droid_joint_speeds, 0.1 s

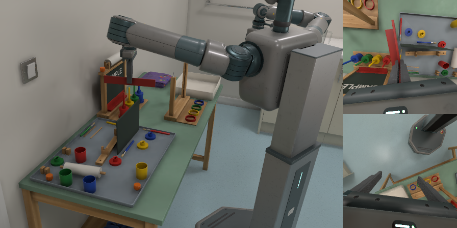R joints 104 75 -90 131 -79 97 -123, 424 -384 1110, 1 0 -100, 0 100 0, 128. L joints 107 44 -115 93 101 -77 90, 650 309 1037, 0 1 -100, -71 71 0, 5. Torso joints 770. Base. Camera -665 1206 1671, 66 -60 -46, -65 -76 6

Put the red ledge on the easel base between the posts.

[0.00, 0.00, 0.00, 0.00, 0.00, 0.00, 0.00, 0.00, 0.03, -0.47, 0.27, -0.10, 0.14, -0.20, -0.96, 1.00, -0.001, 0.000, 0.000, 0.00]
